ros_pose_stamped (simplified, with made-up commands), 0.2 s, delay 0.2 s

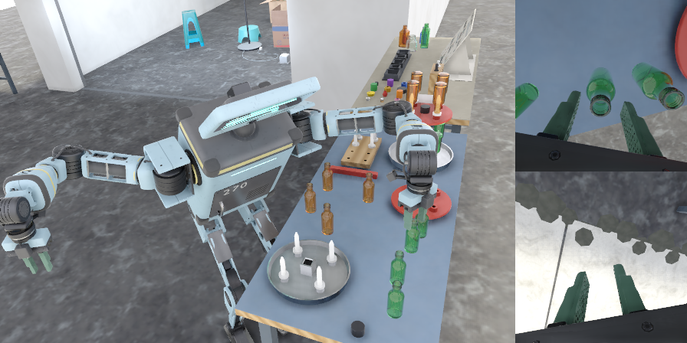R 135 -688 159, 1 0 -100, 41 91 1, 32. L 568 324 115, 0 -1 -100, -7 100 -1, 50. Base. Camera 1262 -502 995, -76 36 -54, 49 87 -11
right_pose: {position: {x: 0.1345, y: -0.6875, z: 0.1592}, orientation: {x: 0.208, y: 0.978, z: 0.002, w: 0.003}}
right_gripper: {position: 0.0315}
left_pose: {position: {x: 0.5685, y: 0.3238, z: 0.1146}, orientation: {x: -0.035, y: 0.999, z: -0.003, w: 0.000}}
left_gripper: {position: 0.0500}
base: {forward: 0.0000, left: 0.0000, turn_left: 0.000}

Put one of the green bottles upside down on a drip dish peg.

right_pose: {position: {x: 0.1344, y: -0.6878, z: 0.1589}, orientation: {x: 0.208, y: 0.978, z: 0.002, w: 0.003}}
left_pose: {position: {x: 0.5685, y: 0.3231, z: 0.1040}, orientation: {x: -0.035, y: 0.999, z: -0.003, w: 0.001}}
base: {forward: -0.0002, left: 0.0002, turn_left: 0.000}
